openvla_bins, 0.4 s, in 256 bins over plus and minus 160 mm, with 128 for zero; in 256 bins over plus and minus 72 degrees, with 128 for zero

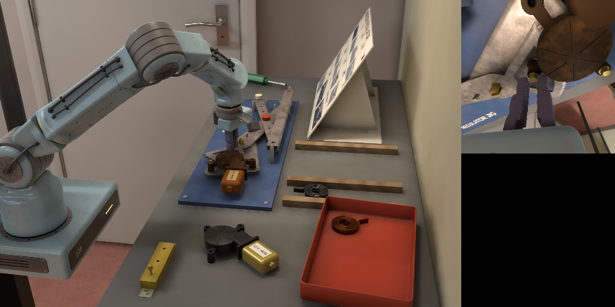R 1 -22 1518, 4 89 46, -58 39 -72, 12. Base. Camera 727, -4 -89 -46

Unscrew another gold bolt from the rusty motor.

127 127 130 129 170 150 69 128 128 128
